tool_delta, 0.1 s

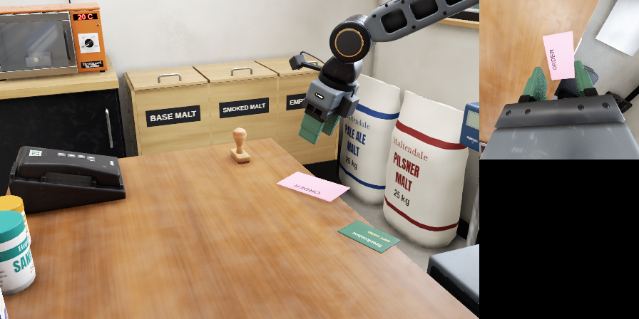R 142 298 851, -26 94 21, 64 1 77, 49. Camera 419, -1 39 92, 100 2 0

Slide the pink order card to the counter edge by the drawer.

R500500493500499500540
